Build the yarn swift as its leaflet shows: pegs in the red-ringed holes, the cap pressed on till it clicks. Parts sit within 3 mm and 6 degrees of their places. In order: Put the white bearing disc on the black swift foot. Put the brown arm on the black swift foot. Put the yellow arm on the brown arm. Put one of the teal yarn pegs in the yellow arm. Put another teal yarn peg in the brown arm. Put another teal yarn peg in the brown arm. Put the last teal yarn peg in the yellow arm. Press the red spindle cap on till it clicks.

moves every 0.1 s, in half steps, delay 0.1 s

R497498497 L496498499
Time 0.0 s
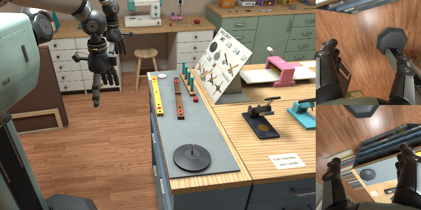C533 R454607436500600500518500598126t500425645i523574647m500574647r477574647e423512370 L450617539501600499482500402126t500576645i523426647m500426647r477426647e383516564

R497494497 L496494499
R498484499e501486502 L499482498e504486501
R498468499e503470503 L499468498e506468502
R497456497e501458502 L496456499e504458499
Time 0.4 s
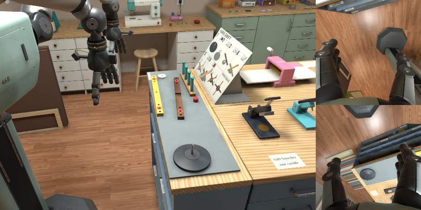C533 R454603436500600500517500598126t500425645i523574647m500574647r477574647e423508370 L450613539500600499482499402126t500576645i523426647m500426647r477426647e383513564

R497446497e498454501 L496446499e499454498
R496448499e497456503 L497446497e499456498
R496456499e499460504 L497454497e502460499
R497464497e503464503 L499462498e506462502
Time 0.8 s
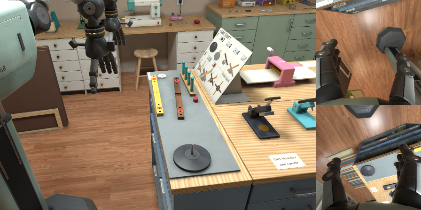C533 R453592436500600500517500598126t500425645i523574647m500574647r477574647e422498370 L450602539501600500482500402126t500576645i523426647m500426647r477426647e382503564

R499462498e503462503 L498462499e506462502
R498458499e501460502 L498458499e504460501
R496458499e501460502 L497456497e504460501
R497458497e501460502 L497458497e504460501
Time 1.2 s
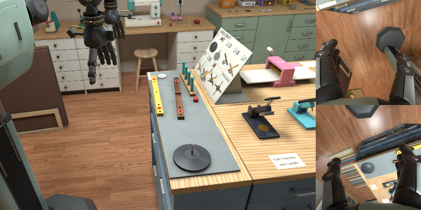C533 R454584436500600500517500598126t500425645i523574647m500574647r477574647e422490370 L450594539500600499482499402126t500576645i523426647m500426647r477426647e382494564

R497462497e503462503 L497462497e506462502
R497470497e507466504 L496470499e509464504
L496486499
R498496499
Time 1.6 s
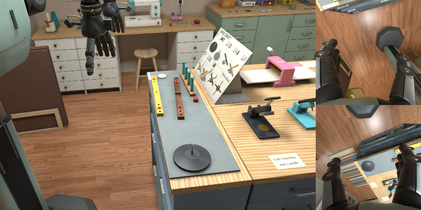C533 R453578436500600500517501598126t500425645i523574647m500574647r477574647e423483370 L450588539500600499482500402126t500576645i523426647m500426647r477426647e383487564

hold
hold
hold
R497498497 L497496497
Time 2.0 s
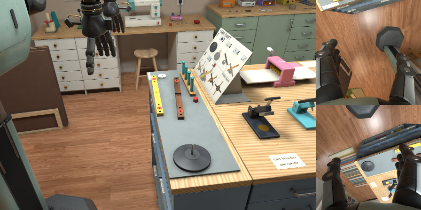C533 R454578436500600500517501598126t500425645i523574647m500574647r477574647e423483370 L450588539500600499482499402126t500576645i523426647m500426647r477426647e383488564

B504498502
B514495507
B525491513
B535488519
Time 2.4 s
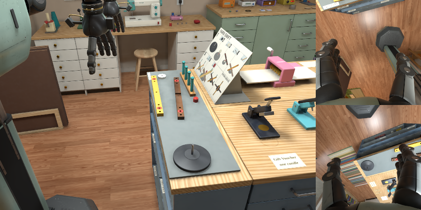C533 R457577436500600499515501599126t500425645i523574647m500574647r477574647e430483369 L452588539501600499484499401126t500576645i523426647m500426647r477426647e386487562

B543485523
B549483526
B553482528
B552482527
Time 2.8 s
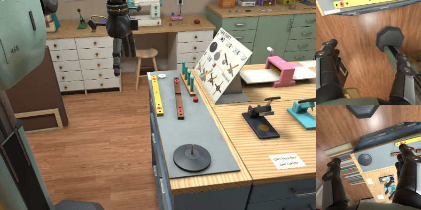C533 R479578433500600500508500600126t500425645i523574647m500574647r477574647e455483365 L465588535500600500492500400126t500576645i523426647m500426647r477426647e396488554

B549483526
B545485524
B537487520
B528490515
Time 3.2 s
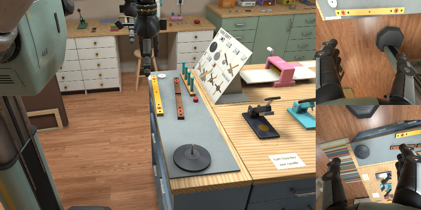C533 R497578432500600500500500600126t500425645i523574647m500574647r477574647e478483363 L476588533500600499499499400126t500576645i523426647m500426647r477426647e405488547

B518494510
B508497504
hold
hold
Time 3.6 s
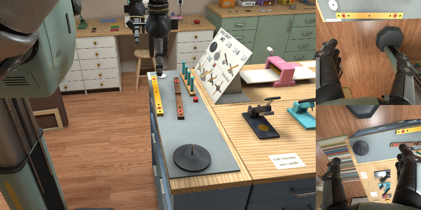C533 R502578433500600499499501600126t500425645i523574647m500574647r477574647e484483362 L479588533500600499501499400126t500576645i523426647m500426647r477426647e407488545

hold
hold
hold
hold
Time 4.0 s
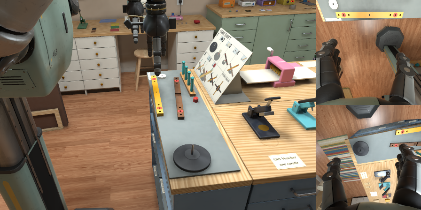C533 R501578433500600499499501600126t500425645i523574647m500574647r477574647e484483362 L478588533500600499501499400126t500576645i523426647m500426647r477426647e408487545

hold
hold
R495498497
L498498499
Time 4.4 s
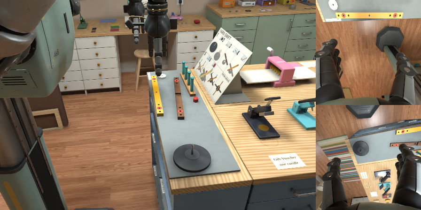C533 R501578433500600499499501600126t500425645i523574647m500574647r477574647e484483362 L478588533501600499501499400126t500576645i523426647m500426647r477426647e408487545

L501500503498498499500
L501500507497496496500
L501500512497494496500e490516511
L500502518495492496500e490522515
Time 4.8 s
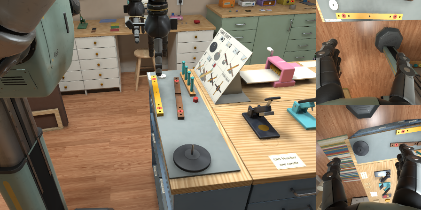C533 R502578432500600500499500600126t500425645i523574647m500574647r477574647e484483362 L479588535502600498504498400126t500576645i523426647m500426647r477426647e406489546

L502504523494488495500e485526517
L503506526494488493500e483530516
L504510529493488492500e482536518
L503514530490486493500e483540521
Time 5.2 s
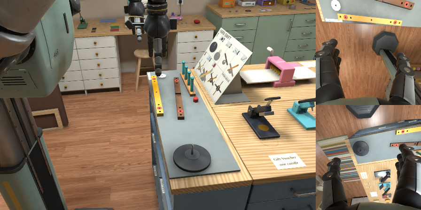C533 R501578433500600500499500600126t500425645i523574647m500574647r477574647e484483362 L480590541507599493512492401126t500576645i523426647m500426647r477426647e402496550

L504520533490484493500e484546524
L503526535490484493500e484552524
L503530535490486493500e489556523
L505536531489486495500e493560523
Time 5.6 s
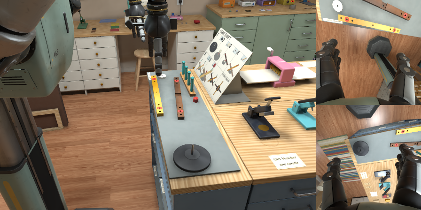C533 R501578432500600500499500600126t500425645i523574647m500574647r477574647e484483362 L482596549514598486523483404126t500576645i523426647m500426647r477426647e398507554

L507542528486486496500e498564523
L508548526488488497500e505566522
L509552522490490498500e510564520
L512554517489492499500e516564518
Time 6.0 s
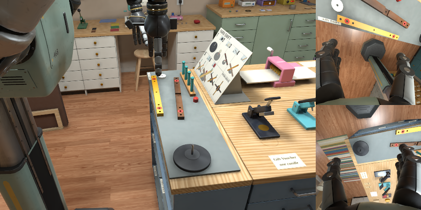C533 R501578433500600500499500600126t500425645i523574647m500574647r477574647e484483362 L484607555518596478531473409126t500576645i523426647m500426647r477426647e398520559

L515556511489492499500e526562515
L518556509493496501500e529558514
L520556505494498504500e538556514
L522554504496500505500e546550511
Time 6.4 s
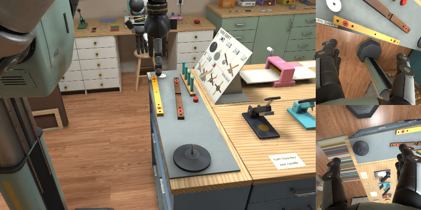C533 R501578432500600500499500600126t500425645i523574647m500574647r477574647e484483362 L488620558517594471535467412126t500576645i523426647m500426647r477426647e404534562

L524548505498500504500e545538508
L524544505500502504500e551532504
L525536508504504506500e556524502
L525530512506504505500e557516501
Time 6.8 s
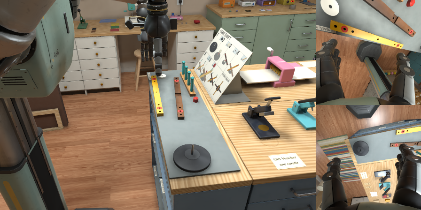C533 R502578433500600500499500600126t500425645i523574647m500574647r477574647e484483362 L494630560513595471535468412126t500576645i523426647m500426647r477426647e415540563

L525524516508506506500
L525514521510506507500
Re501502507 L521508526511504505500e551498495
L521498530514504504500e545492493
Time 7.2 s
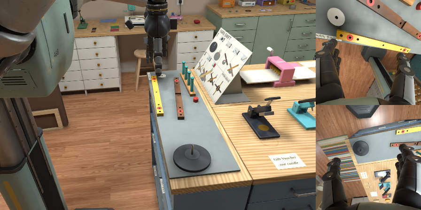C533 R502578432500600499499501600126t500425645i523574647m500574647r477574647e484483362 L499634564507597476533475409126t500576645i523426647m500426647r477426647e425542563

L523490540515504505500e550484493
L519484540515504505500e545480490
L513482537515502505500e537480493
L511478536514502502500e531480490
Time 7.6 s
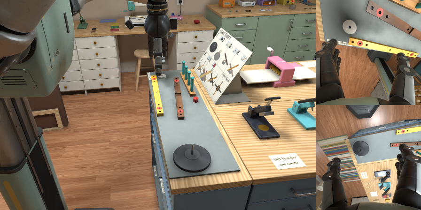C533 R502578432500600499499501600126t500425645i523574647m500574647r477574647e484483362 L504632574503599487531486406126t500576645i523426647m500426647r477426647e434538561

L510476536514502502500e528478491
L507474532513502502500
L506476529512500503500
L503480526510500502500
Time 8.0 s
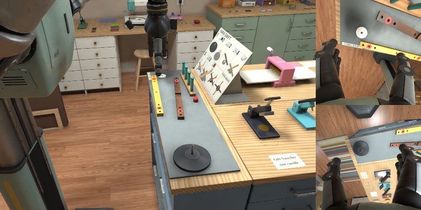C533 R501578432500600499499501600126t500425645i523574647m500574647r477574647e484483362 L506627582501600496530496405126t500576645i523426647m500426647r477426647e438535560

L502482519508500502500e516484494
L499484511e513486495
L499488506503500499500e511494496
Le508496497
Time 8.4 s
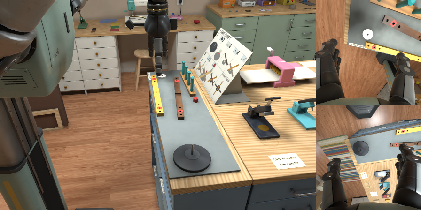C533 R502578432500600499499501600126t500425645i523574647m500574647r477574647e484483362 L507624586500600499530499405126t500576645i523426647m500426647r477426647e440533560

hold
hold
hold
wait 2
L496496494
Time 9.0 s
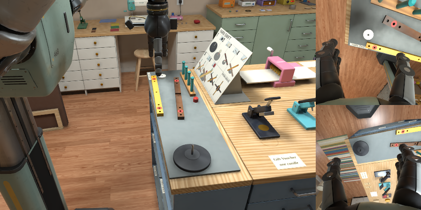C533 R502578432500600499499501600126t500425645i523574647m500574647r477574647e484483362 L507624586500600500530500405126t500576645i523426647m500426647r477426647e440532560

L494494493
hold
hold
hold
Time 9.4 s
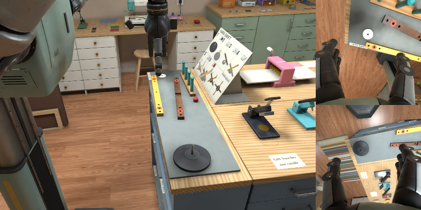C533 R501578432500600499499501600126t500425645i523574647m500574647r477574647e484483362 L506623585500600500530500405126t500576645i523426647m500426647r477426647e439532560

R500500480 L496516498502500501500t500498500i500502500m500502500r500502500
R504500460 L496538498t500494500i500506500m500506500r500506500
R509502434 L496562498t500491500i500509500m500509500r500509500
R513504411 L499580497t500489500i500510500m500510500r500510500e528532493
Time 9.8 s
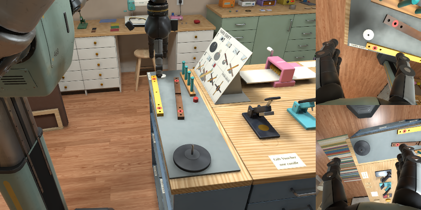C533 R502578427500600500499500600126t500425645i523574647m500574647r477574647e484483355 L507630585500600500530500405124t500572645i523430647m500430647r477430647e441534559

R515506399 L496590498t500490500i500510500m500510500r500510500e528540493
R515506394 L496590498t500492500i500511500m500511500r500511500
R514504396e476506424 L498568499t500493500i500511500m500511500r500511500
R516504397e473506427 L496542500t500494500i500511500m500511500r500511500
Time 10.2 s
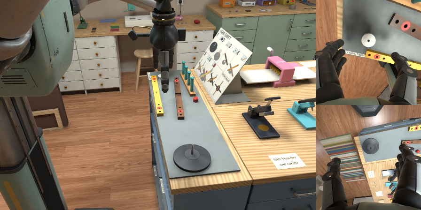C533 R507580405500600500499500600126t500425645i523574647m500574647r477574647e481484335 L507650585499600500530500405101t500561646i523443647m500443647r477443647e447542558

R515504394e473510427 L496520500t500494500i500511500m500511500r500511500
R515504394e473510432 Lt500493500i500511500m500511500r500511500
R515506394e473514436 L497496496502500501500t500492499i500510500m500510500r500510500
R518506393e469516439 Lt500491499i500505500m500505500r500505500
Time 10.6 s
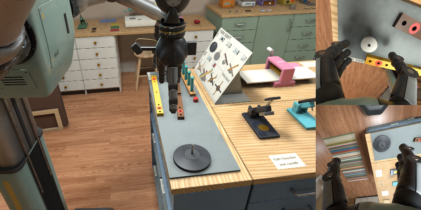C533 R511581383500600500498500600126t500425645i523574647m500574647r477574647e474486318 L506654585500600500530500405082t500555646i523455647m500455647r477455647e448543557

R517506395e469518443 Lt500490500i500504500m500504500r500504500
R516506397e469518448 L498498499t500490500
R514506396e470518452 Lt500494500i500505499m500505499r500505499
R515504394e470520457 Lt500502500i500501500m500501500r500501500
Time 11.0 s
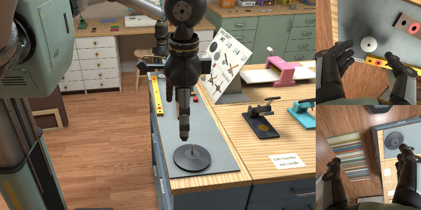C533 R515583360499600501498499600126t500425645i523574647m500574647r477574647e466491305 L506654585499600500530501405067t500545645i523460647m500460647r477460647e448543557

R518504393e471520459 Lt500500499
R516506397e474520466 Lt500499499
R514506400e478518472 Lt500496500i500499500m500499500r500499500
R513506407496500498500
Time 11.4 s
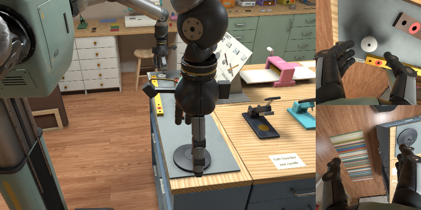C533 R519584338499600501498499600126t500425645i523574647m500574647r477574647e459495296 L506654585499600500530501405065t500544645i523461647m500461647r477461647e448543557

R510504427
R504502453
R501500479
R499498493
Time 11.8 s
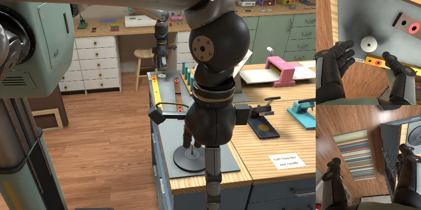C533 R522585324500600500498500600126t500425645i523574647m500574647r477574647e456498292 L506654585499600500530501405063t500541645i523461647m500461647r477461647e448543557

hold
hold
hold
hold
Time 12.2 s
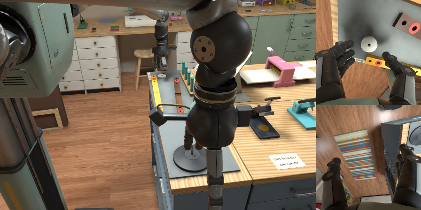C533 R522585324500600499498501600126t500425645i523574647m500574647r477574647e456498293 L506654585499600500530501405063t500541645i523461647m500461647r477461647e448543557

R495500496
R495498496
R495498496
hold
hold
